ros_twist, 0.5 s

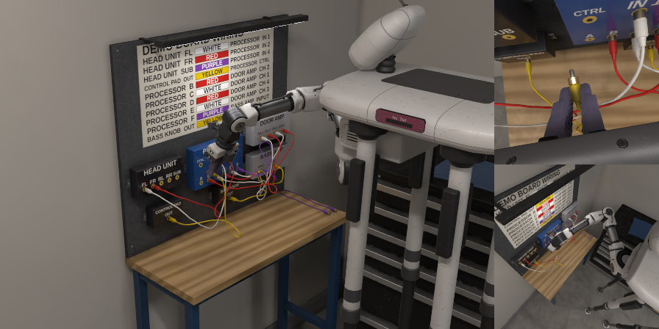R 725 131 273, 42 6 -90, 12 -99 -1, 11. Camera -781 1483 1117, 65 -66 -38, -71 -71 0

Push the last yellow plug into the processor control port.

twist: {linear: {x: 0.028, y: -0.018, z: 0.006}, angular: {x: 0.00, y: 0.01, z: -0.18}}
gripper: {position: 0.000}
